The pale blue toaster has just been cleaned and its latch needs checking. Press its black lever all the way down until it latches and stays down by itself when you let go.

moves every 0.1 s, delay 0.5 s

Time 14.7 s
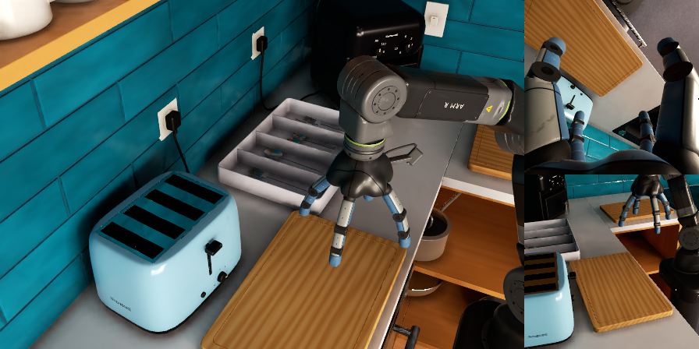C537 R539654418500600500458500409150t500414647i586500647m500586647r414500647e617627451

hold
Rt500508503i496500502m500496502r504500502
Rt500537510i481501507m500481507r519501507
Rt500569507i458503510m500458510r542502510
Rt500592489i446504508m499446508r554503508
Rt500580476i450503502m499450502r550502502
Rt500548478i468502499m499468499r532501499
Rt500519488i490501499m500490499r510500499
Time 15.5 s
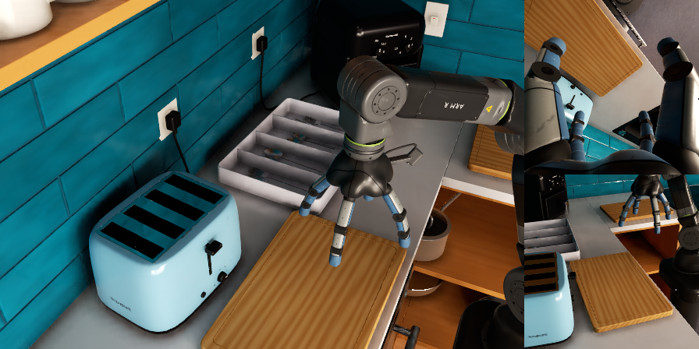C537 R539654418500600500458500409150t500418648i584500648m500584648r416500648e617627451

Rt500504497i497500499m500496499r503500499
Rt500502498i495498492m500490491r505499492
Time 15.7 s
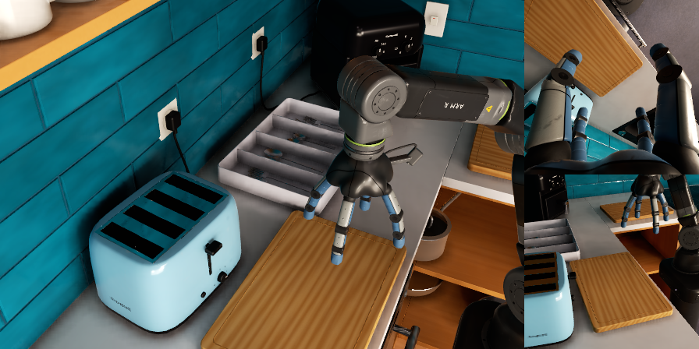C537 R539654418500600500458500409084t500462657i562502655m500562655r438501655e617627451

Rt500491505i493497475m501489473r507498475
Rt500482509i499496458m501492457r501498458
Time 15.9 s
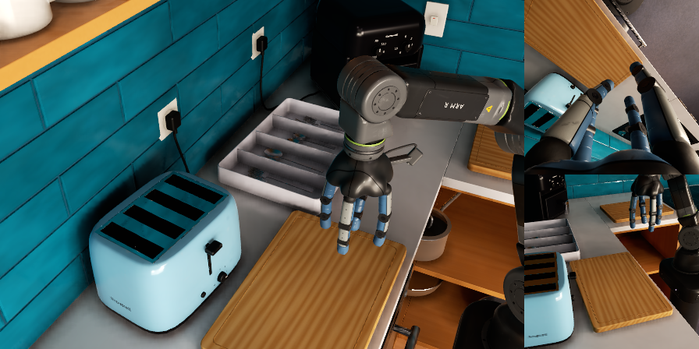C537 R539654418500600500458500409000t500516641i531504657m499531657r469503657e617627451

Rt500479511i506497464m501498458r494498462
Rt500482509i509499476m501495471
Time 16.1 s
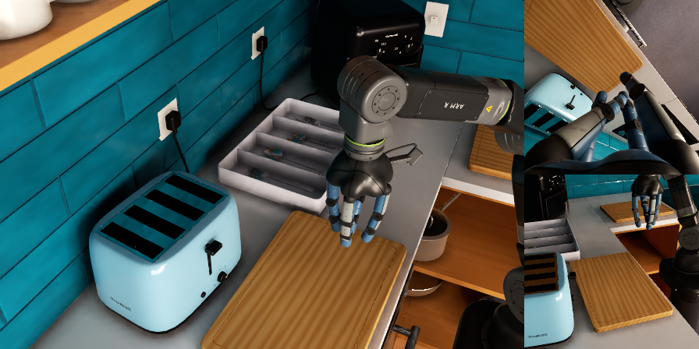C537 R539654418500600500458500409000t500521637i525504656m499529657r475503656e617627451

Ri504500490m500502486r496499491
Rt500496501i503500496m500502496r497500497
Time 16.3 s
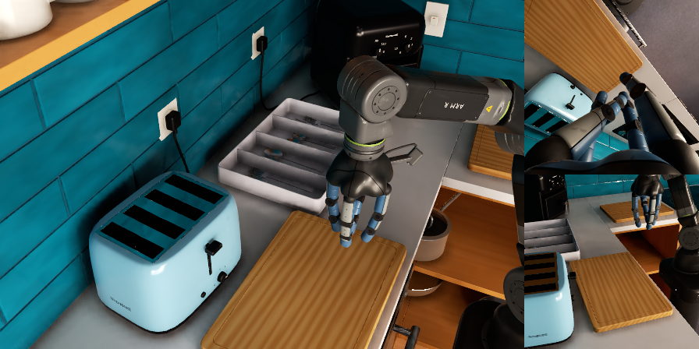C537 R539654418500600500458500409000t500521637i519503652m499525654r481502652e617627451

Rr498500498
R498501501t500498501m500500498
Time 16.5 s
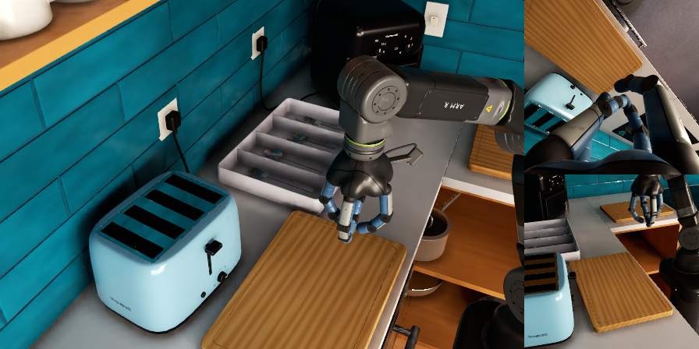C537 R539654418500600500458500409000t500516638i515501625m499528635r485501625e617627451

R492506503502498502500
R482513507506494505500
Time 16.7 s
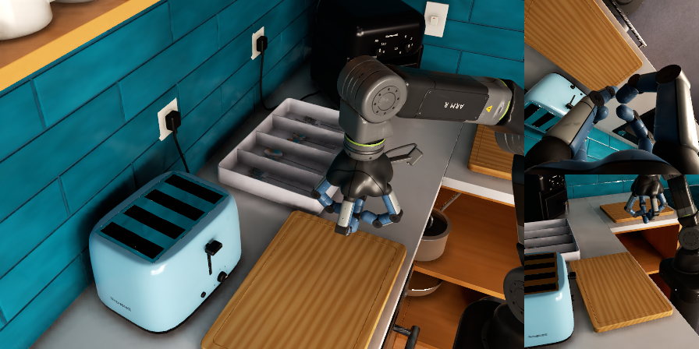C537 R539654418500600500458500409004t500503645i521500610m500523612r479500610e617627451

R469523513511489508500
R455531519517483511500e490501494
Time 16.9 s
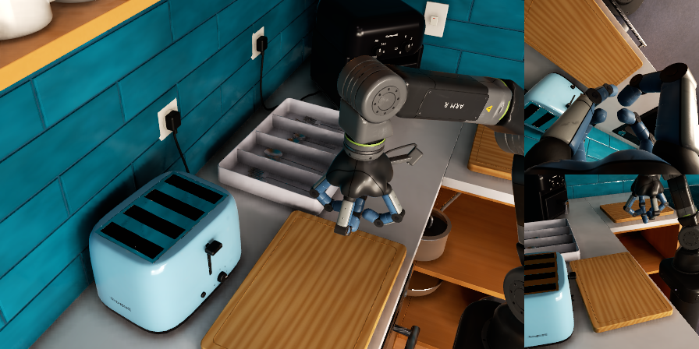C537 R539654418500600500458500409007t500501646i522500609m500523609r478500609e617627451

R444537525523477513500e488501492
R436539528529471514500e487501489
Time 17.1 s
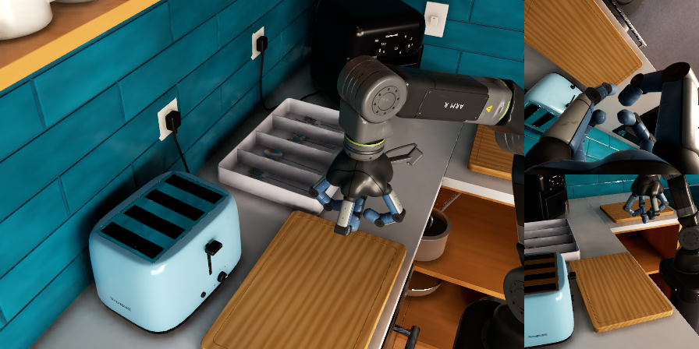C537 R539654419500600500458500409007t500500646i523500609m500523609r477500608e616627451

R432538530533465513500e486501489
R431535527537460511500e486501488
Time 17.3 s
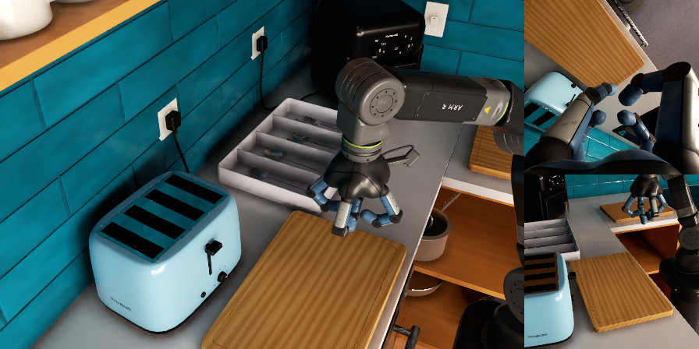C537 R534657420496600505462503408007t500500646i523500609m500523608r477500608e616627451

R434530523539457508500e487501487
R439524515539456506500e489501487
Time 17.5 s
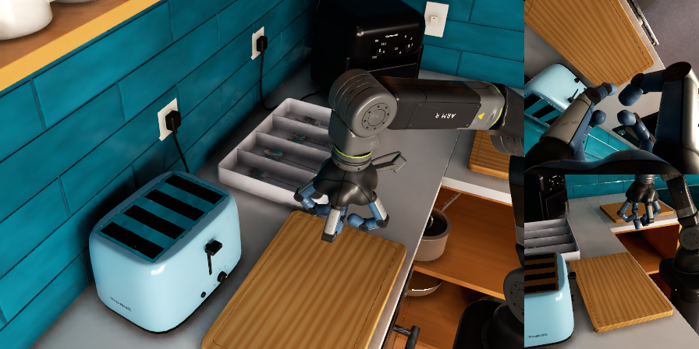C537 R528661423491599511469508405007t500500646i523500609m500523608r477500608e613627450

R448519508536459503500e491500488
R458515502531464501500e493500490
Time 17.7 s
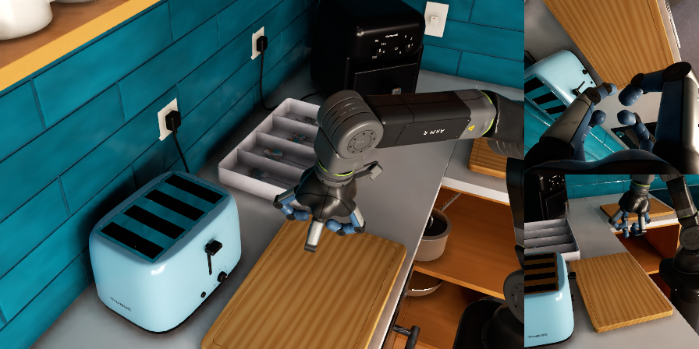C537 R518667428481595524482521404007t500500646i523500609m500523608r477500608e611628448

R469511499525472500500e495500492
R479507498517481500500e498500494
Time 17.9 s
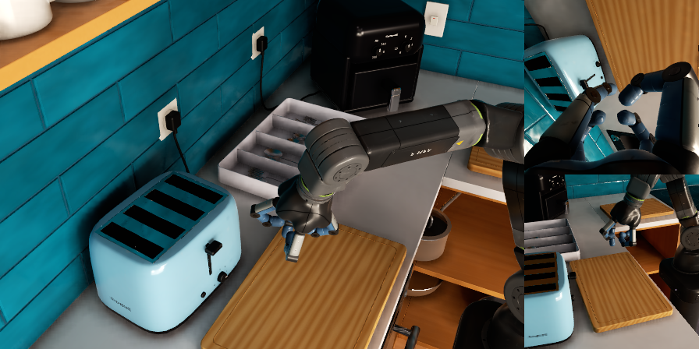C537 R504674433466586539506543410007t500500646i523500609m500523608r477500608e608628446

R489504498510489500500
hold
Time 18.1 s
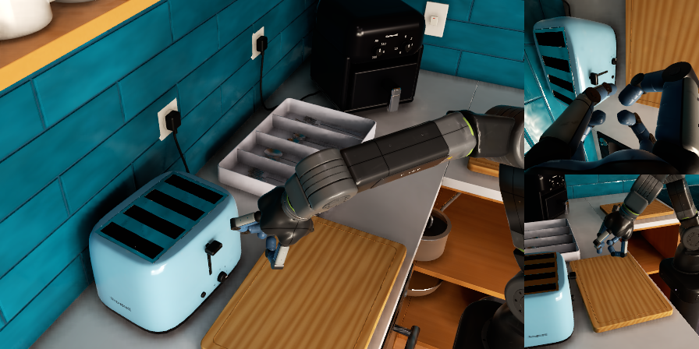C537 R497676435457578545520557420007t500500646i523500609m500523608r477500608e606628444

hold
hold
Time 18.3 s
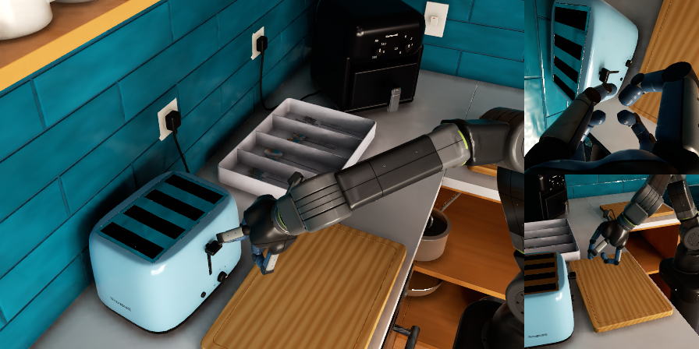C537 R490678435448570549533569436007t500500646i523500609m500523608r477500608e605628443

hold
R496500504
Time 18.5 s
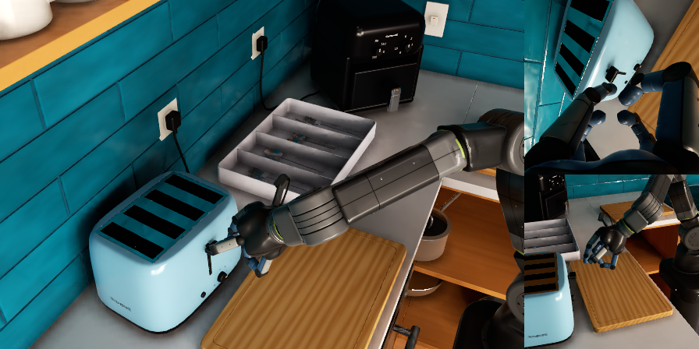C537 R487679435443566549539575446007t500500646i523500609m500523608r477500608e605628442

R491502508
R486504513
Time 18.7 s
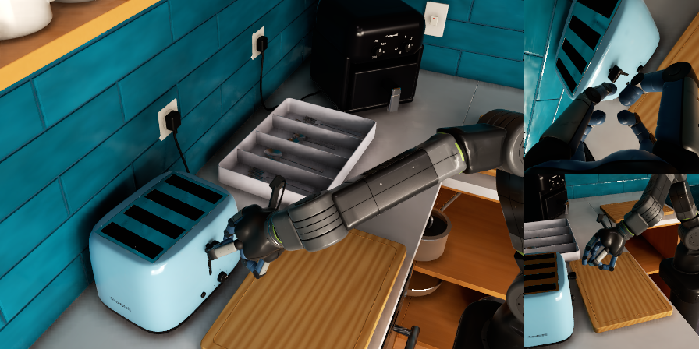C537 R486680434442565549541576449007t500500646i523500609m500523608r477500608e605628442

R484506515
R484509514
R486510512
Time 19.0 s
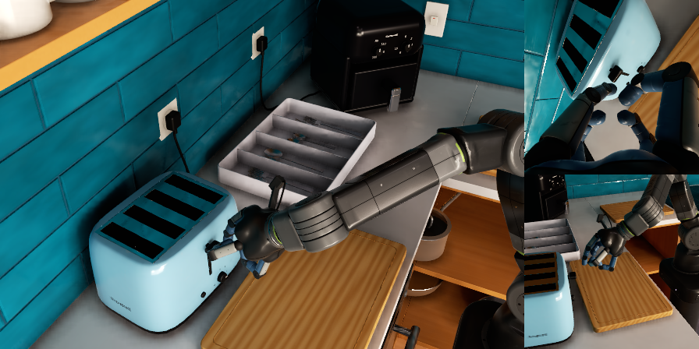C537 R486680434441564549541576449007t500500646i523500609m500523608r477500608e605628442

R490512509
R494513506
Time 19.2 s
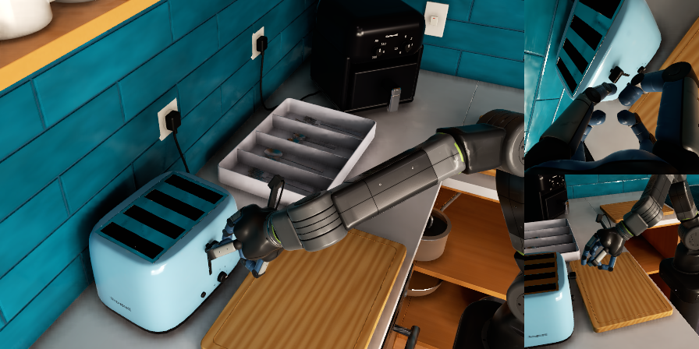C537 R484680436441564549541576449007t500500646i523500609m500523608r477500608e603629443

R497515503
R499518501
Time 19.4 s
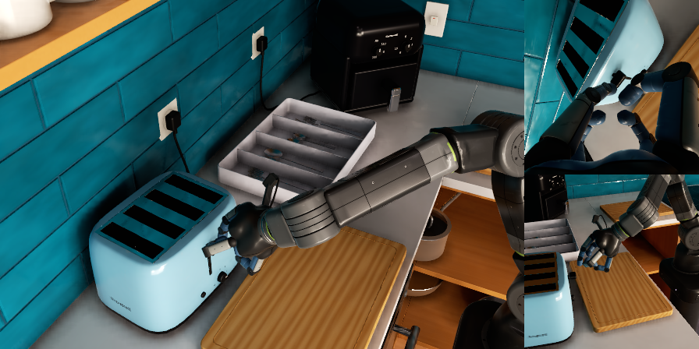C537 R482681438442564549541576449007t500500646i523500609m500523608r477500608e601631444

R500522500
R500525500
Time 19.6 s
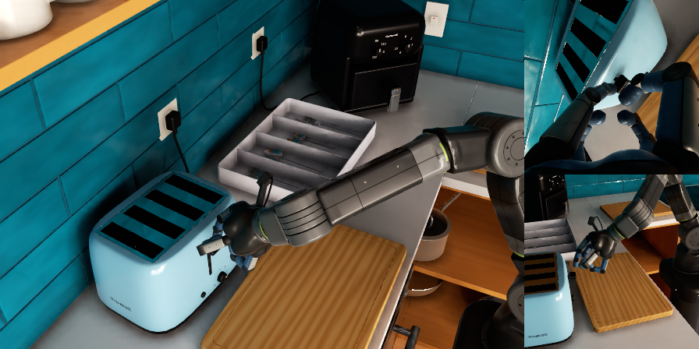C537 R480682440442564549541576449007t500500646i523500609m500523608r477500608e599632445

R500528499
R500531499
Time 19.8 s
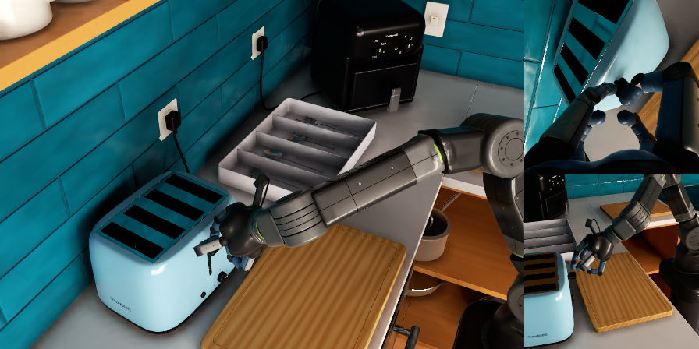C537 R479684441442564549541576449007t500500646i523500609m500523608r477500608e599632446

R500531500
R500531500
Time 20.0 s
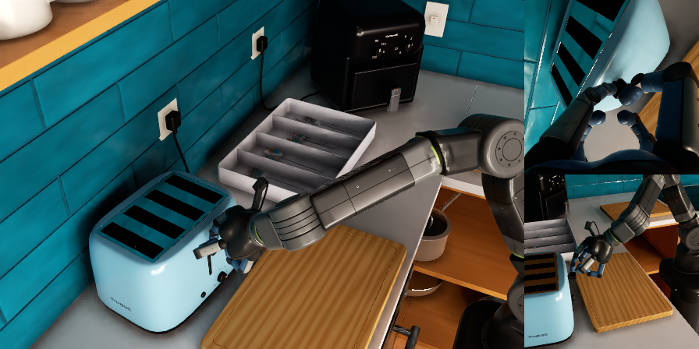C537 R478688441441564549541576449007t500500646i523500609m500523608r477500608e598633446

R499527500t500501500
R500524500
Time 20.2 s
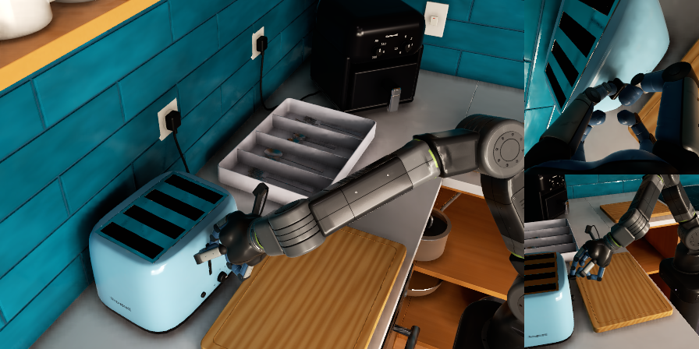C537 R478692441441564549541576449007t500500647i523500609m500523608r477500608e597633446

R500519500
R500514500
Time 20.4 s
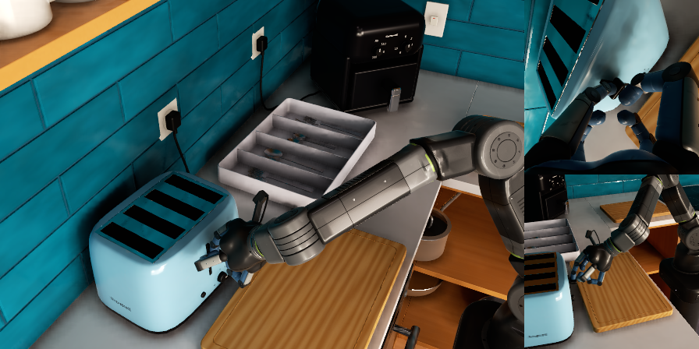C537 R478696441441564549541576449008t500500647i523500609m500523608r477500608e596634446

hold
hold
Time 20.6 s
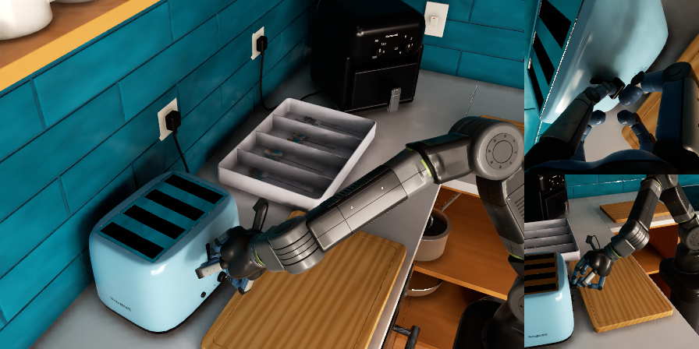C537 R478700441441564549541576449008t500499647i523500609m500523608r477500608e595635447

hold
hold
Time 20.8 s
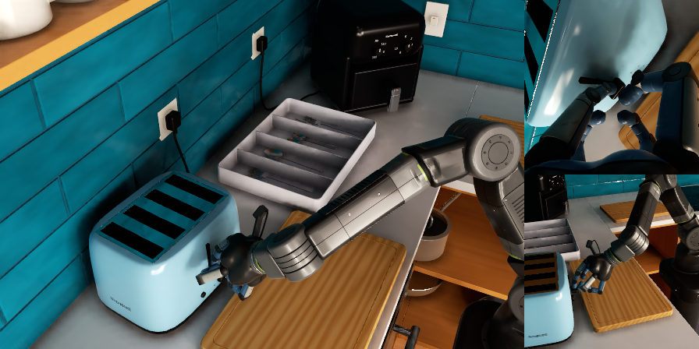C537 R478705441441564549541576449007t500500647i523500609m500523608r477500608e594636447

R503494498
R508485494e509494499
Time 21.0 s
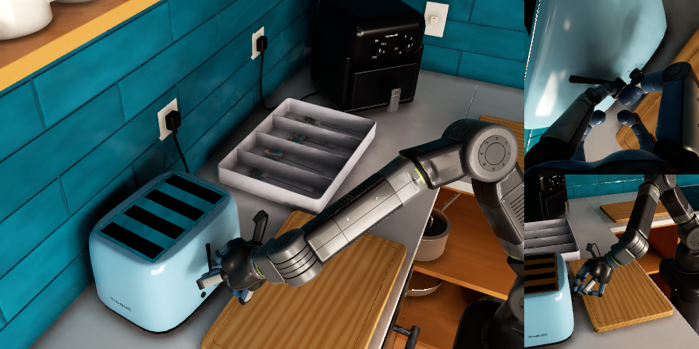C537 R478707441441564549541576449007t500500647i523500609m500523608r477500608e593636447

R518473486
R528464479
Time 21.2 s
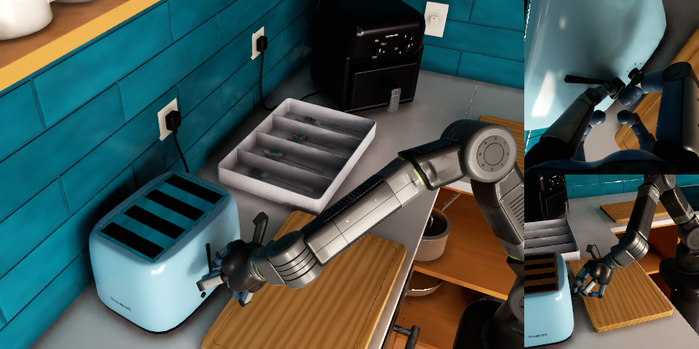C537 R478707441441564549541576449007t500500647i523500609m500523608r477500608e593636447

R538459471
R544458467500500500500
R546460465
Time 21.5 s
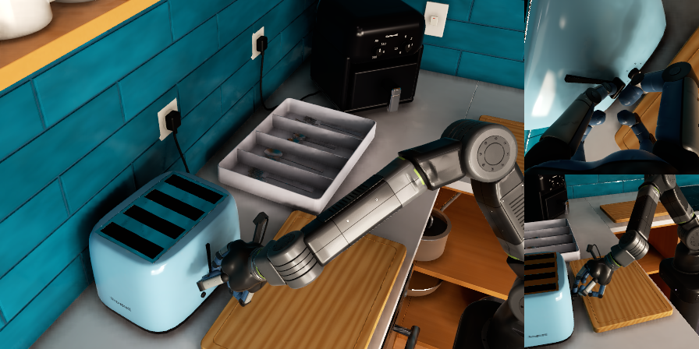C537 R479706440441564549541576449007t500500647i523500609m500523608r477500608e594635447

R545464466
R538472471
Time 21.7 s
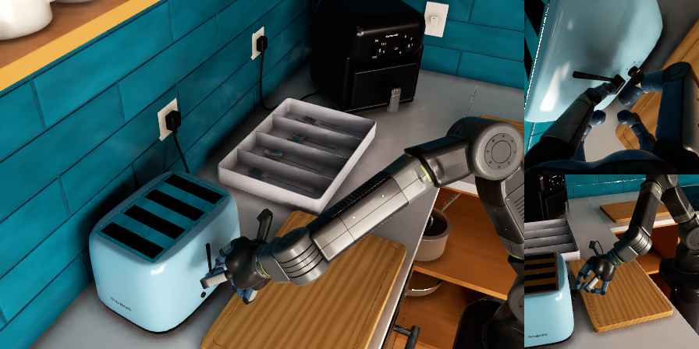C537 R483700438441564549541576449007t500500647i523500609m500523608r477500608e598633446

R529479478
R518488486
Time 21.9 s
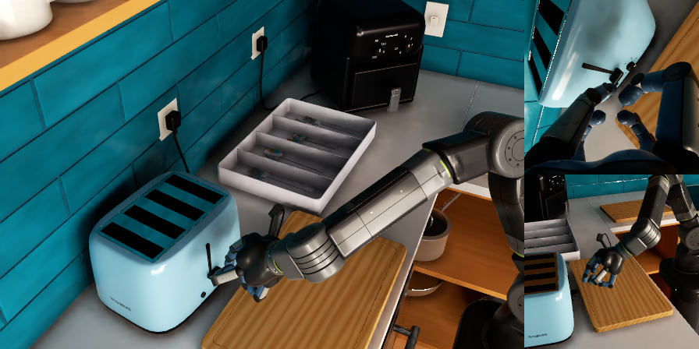C537 R489694433441564549541576449007t500500647i523500609m500523608r477500608e605628442

R509494493
hold
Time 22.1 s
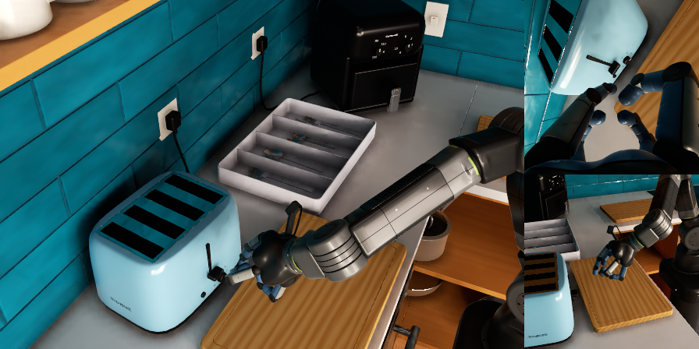C537 R497687428441564549540576449007t500500647i523500609m500523608r477500608e613624436

hold
hold
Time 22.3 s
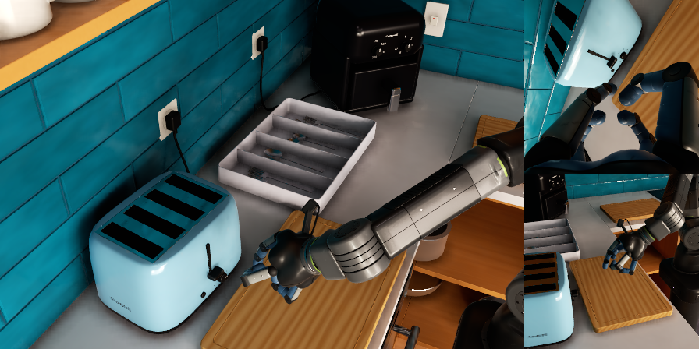C537 R503683423441564549540576449007t500500647i523500609m500523608r477500608e620622431

hold
hold
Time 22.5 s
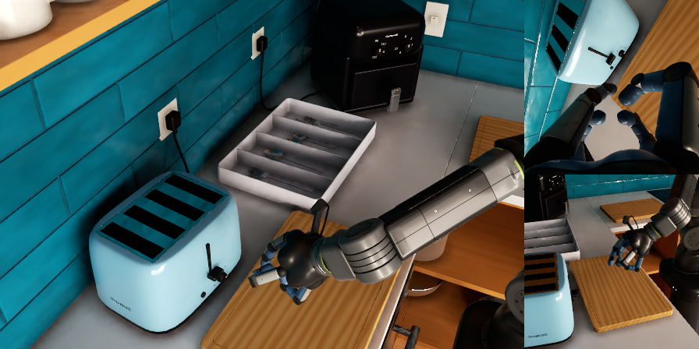C537 R504682422441564549541576449007t500500647i523500609m500523608r477500608e623622428

hold
hold
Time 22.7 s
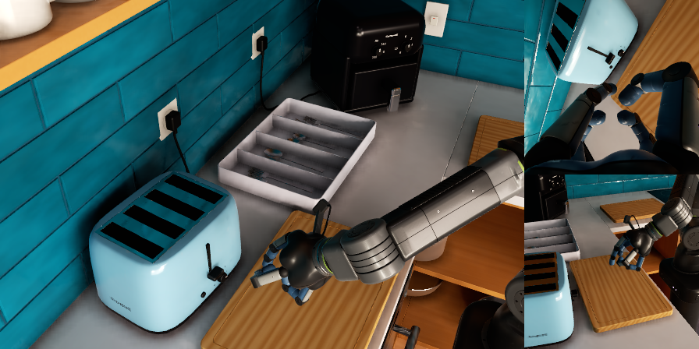C537 R505682422441564549541576449007t500500647i523500609m500523608r477500608e623622428

hold
hold
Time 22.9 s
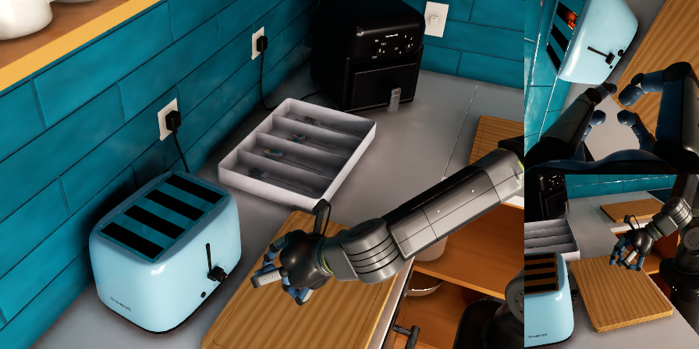C537 R505682422441564549541576449007t500500647i523500609m500523608r477500608e623622428

hold
hold
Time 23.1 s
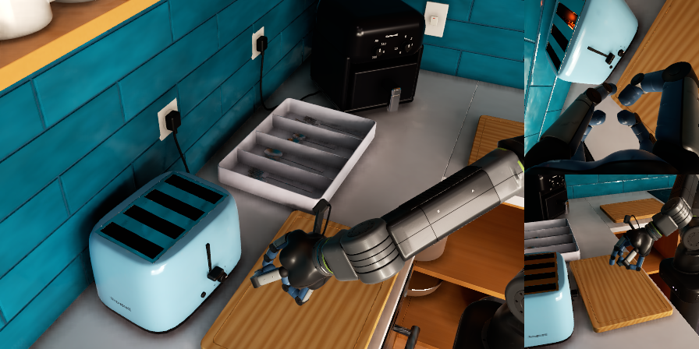C537 R505682422441564549541576449007t500500647i523500609m500523608r477500608e623622428

hold
hold
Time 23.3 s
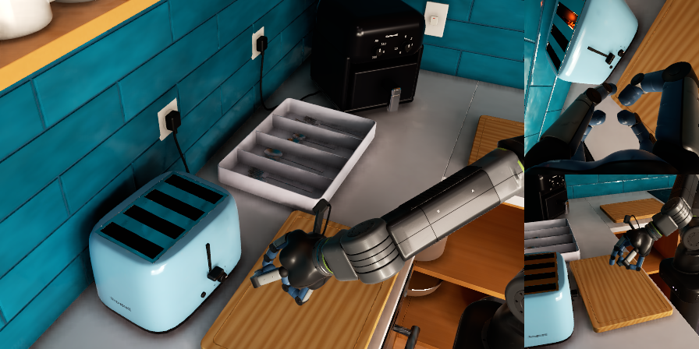C537 R505682422441564549541576449007t500500647i523500609m500523608r477500608e623622428

done
